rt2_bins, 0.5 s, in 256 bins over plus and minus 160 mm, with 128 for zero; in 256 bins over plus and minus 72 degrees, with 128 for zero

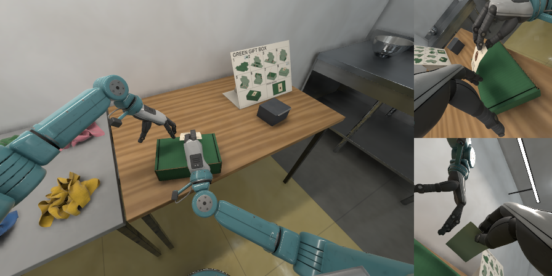R 535 -13 946, 94 0 -34, 34 5 94, 0, tips 15 42 124, 21 53 125, 4 52 125. L 584 109 919, -3 13 -99, -21 97 14, 96, tips 15 12 123, 21 -106 124, 4 -107 125. Base. Head -8 47. Camera 148 -12 1360, 67 -10 -73, -15 -99 0

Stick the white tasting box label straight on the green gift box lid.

0 128 126 127 128 128 128 255 128 128 128 128 128 128 128 128 128 128 128 128 128 128 128 0 128 128 128 128 128 128 128 128 128 128 128 128 128 128
